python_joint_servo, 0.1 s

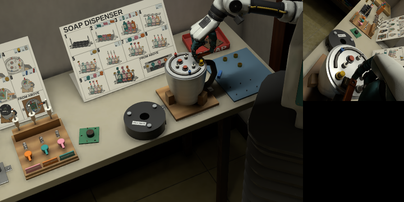R joints -3 51 121 68 -71 -22, 402 -308 997, 2 1 -100, 69 72 2, 33, tips 14 12 124, 15 76 125, 7 45 62, -10 43 56, -22 42 51. Torso joints 452. Base. Camera -34 1037 2150, 32 -64 -70, -93 -37 -7
arm.servo_j([-0.045, 0.896, 2.112, 1.178, -1.237, -0.380])
arm.gripper.move(0.033)
arm.move_thumb(0.014, 0.012, 0.124)
arm.move_index(0.015, 0.076, 0.125)
arm.move_middle(0.007, 0.045, 0.062)
arm.move_ring(-0.010, 0.043, 0.056)
arm.move_little(-0.022, 0.042, 0.051)
torso.move(0.452)
base.move(0.000, 0.000, 0.000)

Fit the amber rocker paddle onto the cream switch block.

arm.servo_j([-0.047, 0.902, 2.114, 1.183, -1.236, -0.375])
arm.gripper.move(0.018)
arm.move_thumb(0.017, 0.032, 0.121)
arm.move_index(0.017, 0.059, 0.122)
arm.move_ring(-0.011, 0.042, 0.056)
arm.move_little(-0.021, 0.041, 0.052)
